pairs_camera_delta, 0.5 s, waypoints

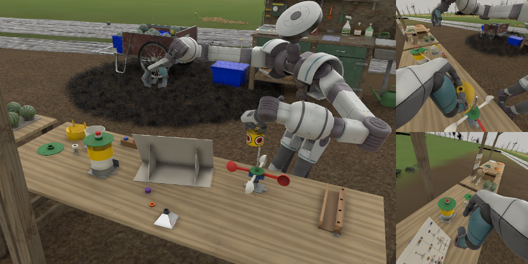R -235 -240 1879, -7 99 9, -99 -8 14, 20, tips 24 30 133, 25 87 135, 8 54 93. L 272 -5 1628, 30 61 73, 77 30 -56, 7, tips 24 -38 133, 27 -75 135, 9 -55 79. Base. Camera 1085, 1 -89 -45

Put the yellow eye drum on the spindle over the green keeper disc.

R: position x=+0 y=+1 z=+0 rotation rx=+0.1 ry=+0.1 rz=+0.0 grip=+1 thumb thumb_x=+0 thumb_y=+0 thumb_z=+0 index index_x=+0 index_y=+0 index_z=+0 middle middle_x=+0 middle_y=+0 middle_z=-1 | L: position x=+3 y=+6 z=+8 rotation rx=-0.5 ry=-0.7 rz=-0.4 grip=-7 thumb thumb_x=+1 thumb_y=-7 thumb_z=-2 index index_x=+2 index_y=+9 index_z=-4 middle middle_x=+0 middle_y=+0 middle_z=+0 | base forward=+0 left=+0 turn_left=+0.0
